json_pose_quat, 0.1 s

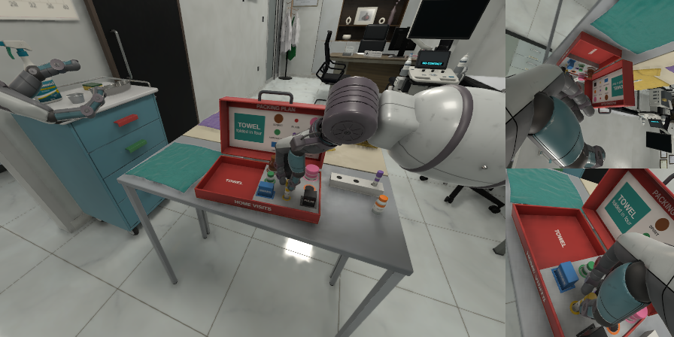R 666 -149 98, -3 -1 -100, 95 31 -3, 7, tips 21 44 153, 30 72 154, 5 70 155. L 779 318 336, 62 -73 27, 31 55 77, 52, tips 21 -22 153, 30 -94 155, 6 -94 154. Base. Head -6 36. Camera 266 -9 441, 80 -9 -59, -11 -99 0
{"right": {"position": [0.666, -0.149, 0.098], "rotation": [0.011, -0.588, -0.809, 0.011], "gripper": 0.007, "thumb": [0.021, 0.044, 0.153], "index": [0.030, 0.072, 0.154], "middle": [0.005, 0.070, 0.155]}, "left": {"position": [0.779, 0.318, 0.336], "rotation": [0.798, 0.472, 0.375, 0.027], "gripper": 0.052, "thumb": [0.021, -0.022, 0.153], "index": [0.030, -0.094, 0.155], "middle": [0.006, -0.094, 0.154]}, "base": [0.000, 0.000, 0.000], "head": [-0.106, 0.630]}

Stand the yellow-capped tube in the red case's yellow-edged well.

{"right": {"position": [0.666, -0.149, 0.086], "rotation": [0.010, -0.588, -0.809, 0.011], "gripper": 0.000, "thumb": [0.022, 0.049, 0.152], "index": [0.030, 0.069, 0.153], "middle": [0.006, 0.067, 0.154]}, "left": {"position": [0.779, 0.318, 0.337], "thumb": [0.022, -0.022, 0.153]}}
